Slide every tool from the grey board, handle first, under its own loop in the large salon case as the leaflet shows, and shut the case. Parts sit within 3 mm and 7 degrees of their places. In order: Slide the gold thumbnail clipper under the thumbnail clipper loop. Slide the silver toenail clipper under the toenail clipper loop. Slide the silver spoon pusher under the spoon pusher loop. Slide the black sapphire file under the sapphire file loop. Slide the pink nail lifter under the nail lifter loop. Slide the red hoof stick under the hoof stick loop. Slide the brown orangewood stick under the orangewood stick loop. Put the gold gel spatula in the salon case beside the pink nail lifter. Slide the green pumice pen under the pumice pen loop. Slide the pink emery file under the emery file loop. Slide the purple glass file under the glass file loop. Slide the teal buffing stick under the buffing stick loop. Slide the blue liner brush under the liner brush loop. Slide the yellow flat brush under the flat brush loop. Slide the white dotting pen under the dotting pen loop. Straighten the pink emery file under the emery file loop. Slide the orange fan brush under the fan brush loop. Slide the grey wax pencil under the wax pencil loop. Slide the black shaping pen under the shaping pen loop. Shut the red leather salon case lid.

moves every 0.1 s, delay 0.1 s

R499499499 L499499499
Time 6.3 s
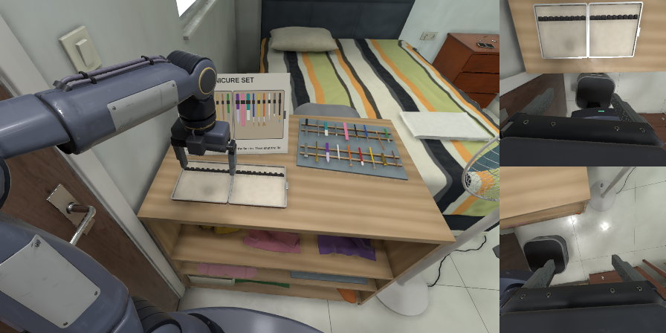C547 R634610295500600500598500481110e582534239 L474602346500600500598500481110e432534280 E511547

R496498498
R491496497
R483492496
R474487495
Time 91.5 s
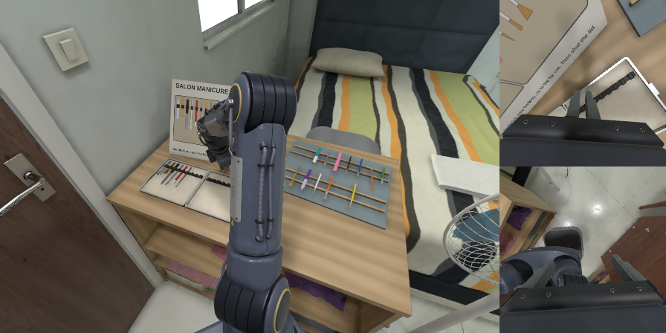C545 R587585197500600500539500408110e515537168 L480649403508597524537519409010e503545334 E567544

L556497500503526506500
L555497500502525506500
L556497500502525506500
L556497500503525506500e518499495
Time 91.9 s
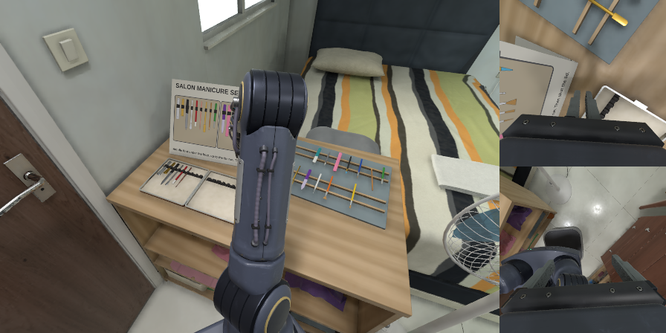C545 R587585197500600500539500408110e515537168 L503648403508597524500524403010e507542329 E567544

L555498500503526507500
L556498500503526507500
L555498500503525506500
L556498500503526506500
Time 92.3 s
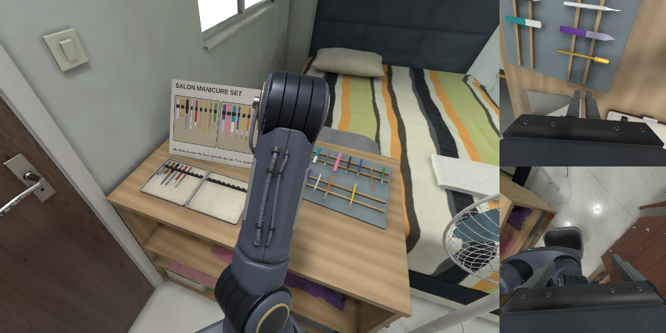C545 R587585197500600500539500408110e515537168 L526647403508596525463526411010e514542327 E567544

L555499500502525506500
L555499500502525507500
L556499500503526507500
L555499500503526506500e527512502
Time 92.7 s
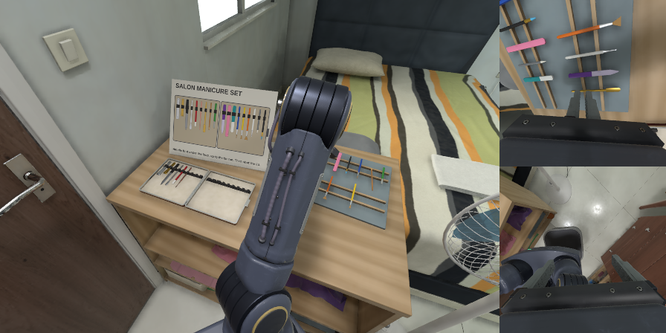C545 R587585197500600500539500408110e515537168 L549647404507596525431523431010e523545328 E567544

L554499501503525506500
L556499501503526507500
L555499501503525507500
L555500500502525506500
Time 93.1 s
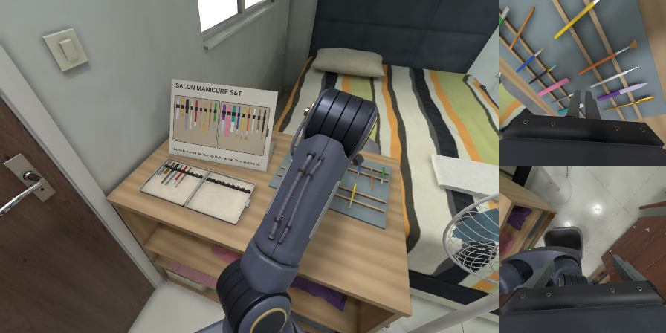C545 R587585197500600500539500408110e514537168 L572647405507596526409517462010e534550329 E567544

L555501500502525506500
L555501501503525506500
L556502501503526507500
L553502501503525506500
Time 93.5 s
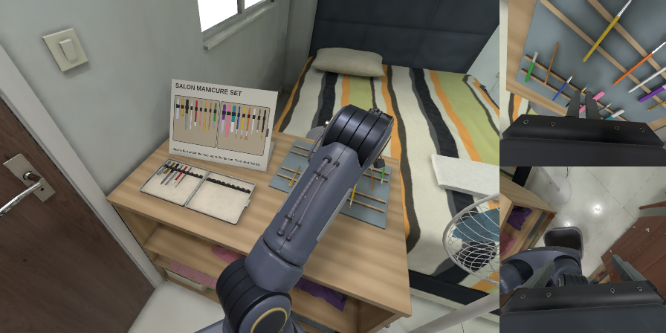C545 R587585197500600500539500408110e514537168 L594648405508596526400509496010e544560332 E567544

L546503501502521505500
L535503502502516504500
L523504501502511503500
L513504501501506501500
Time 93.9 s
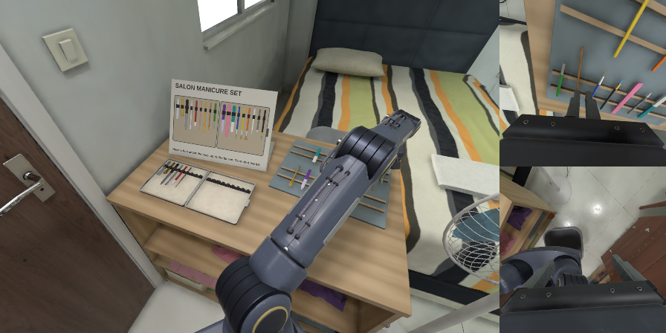C545 R586585197500600500539500408110e514537168 L612649406507596527403501524010e554573335 E567544

L505502500501503500500
L501500500
hold
hold
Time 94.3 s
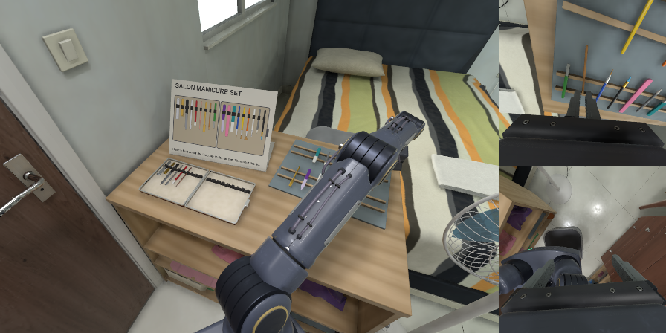C545 R586585197500600500539500408110e514537168 L614650406508596527404500528010e556576336 E567544

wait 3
L498499499
hold
hold
L500500500500500500506
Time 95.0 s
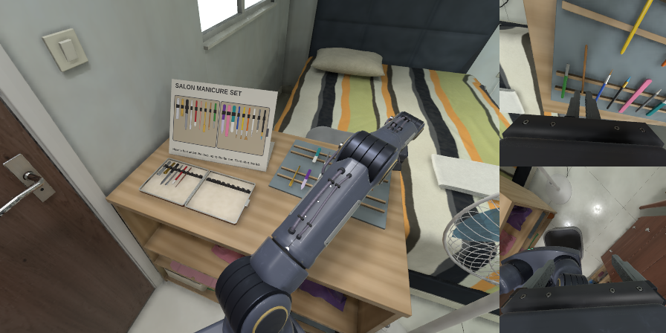C545 R586585197500600500539500408110e514537168 L614650406508596527404500528010e555576336 E567544

L500504501499499500500
L500510501
L499512501
L500511500
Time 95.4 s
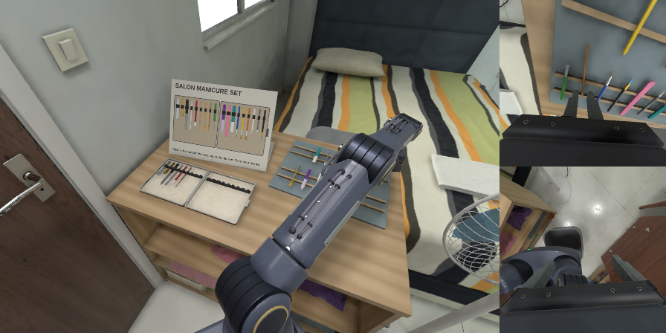C545 R586585197500600500539500408110e514537168 L614653407508596527404500527016e556578337 E567544

L500508500e504505498
L500506499
L499503499
hold
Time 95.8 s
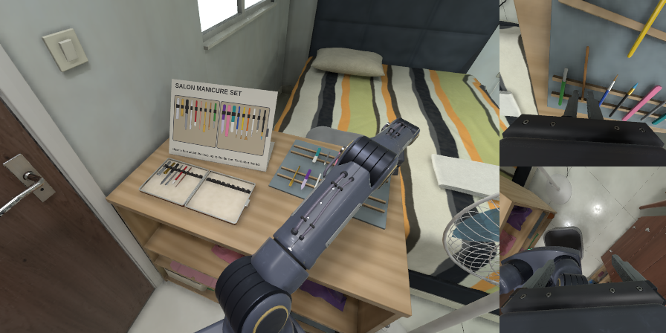C545 R586585197500600500539500408110e514537168 L614657407508596527404500527016e557580337 E567544

hold
hold
L500498499500500500484
hold
hold
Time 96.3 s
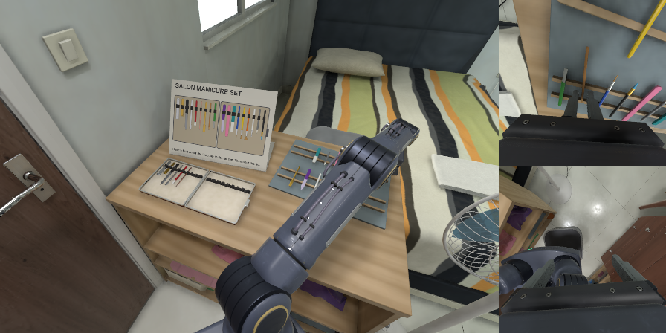C545 R586585197500600500539500408110e514537168 L614657407508596527404500527015e557580337 E567544

hold
L499499500
hold
L499498499
L499489499
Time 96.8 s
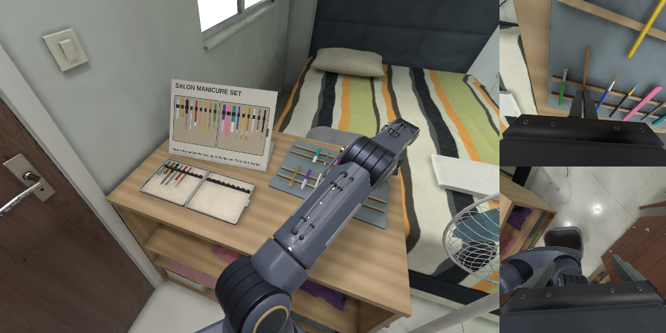C545 R586585197500600500539500408110e514537168 L614657407507596526404500527004e557580337 E567544

L498480499500499500500
L489479498499495499500
L477486496498489498500
L463489495497483496500
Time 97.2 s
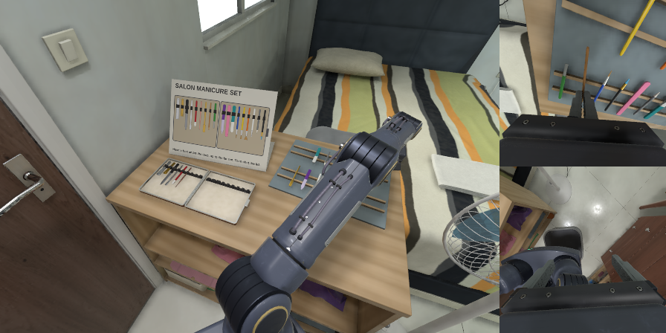C545 R586585197500600500539500408110e514537168 L611651406507596526403501523003e556577336 E567544

L453491493495478495500
L447494492494475495500
L445496492494474496500
L443497492495473496500e476473492
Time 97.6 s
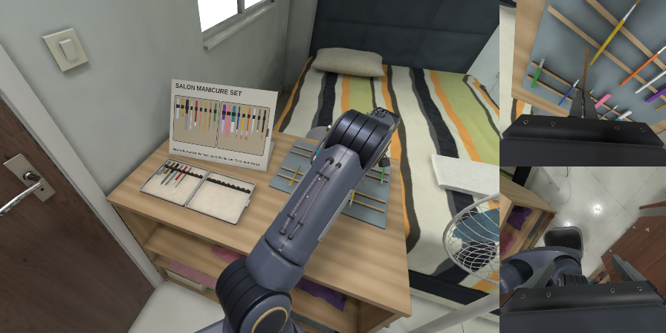C545 R586585197500600500539500408110e514537168 L593648404506597522401508491003e546563334 E567544

L444497491495473496500e477477491
L444497491495473497500e477480493
L444498492494473497500e476482495
L442498492494473497500e476484495
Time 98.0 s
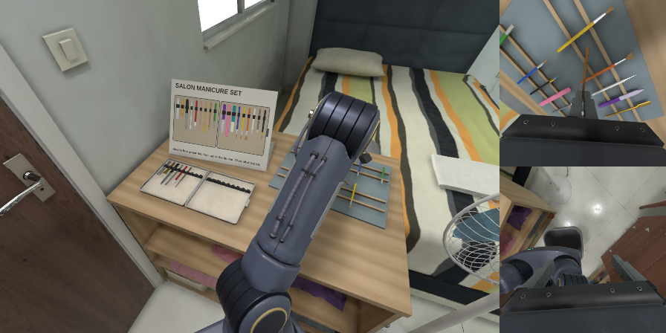C545 R587585197500600500539500408110e514537168 L570647401504598517412512454003e536553330 E567544

L443499492495473498500e477486495
L443499491495472498500e478488495
L444499491495472499500
L443500491495473499500
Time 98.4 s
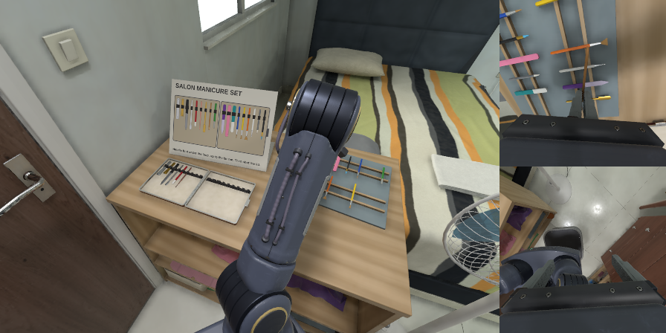C545 R587585197500600500539500408110e515537168 L547647397503599511437511423003e526546328 E567544

L443500492496473499500
L444500492496473499500
L443500492496472500500
L443500491496472501500
